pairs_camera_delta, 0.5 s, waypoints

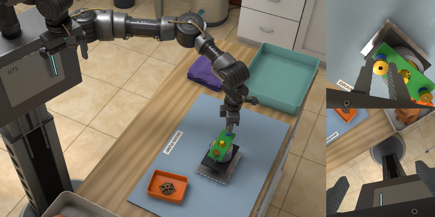R -279 -132 1255, 0 70 72, -73 50 -47, 110. L 259 76 1683, 0 69 72, -3 72 -69, 23. Base. Camera 2281, -1 -70 -72

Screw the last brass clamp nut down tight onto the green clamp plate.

R: position x=+0 y=+0 z=+0 | L: position x=+0 y=+8 z=+7 grip=-5
